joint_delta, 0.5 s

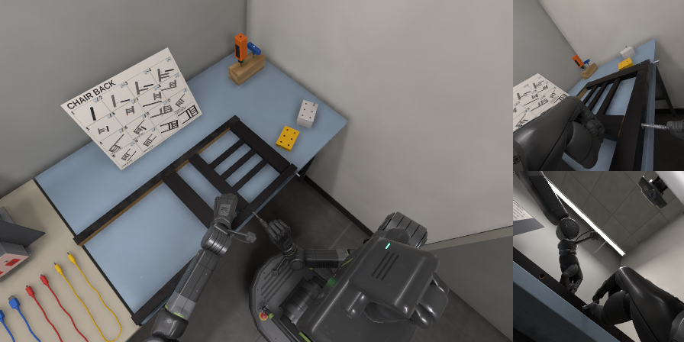R joints -9 9 -43 101 31 62 -55, 369 -32 13, 100 -2 7, -6 6 100, 0, tips 16 38 124, 17 54 126, 6 45 63, -10 43 56, -22 42 51. L joints 81 42 -87 114 49 -34 38, 490 3 35, 15 -32 -93, -61 71 -35, 0, tips 21 -44 80, 17 -48 125, 6 -44 75, -10 -41 66, -22 -39 60. Torso joints 199. Base. Camera 276 184 930, 26 -34 -90, -71 -70 7

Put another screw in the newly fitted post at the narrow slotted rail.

R502498501499501498500501t501508497i501491497m500500500r500500500l500500500 L496498496497499498499500t500501501i501505498m500500500r500500500l499500500 B500500500
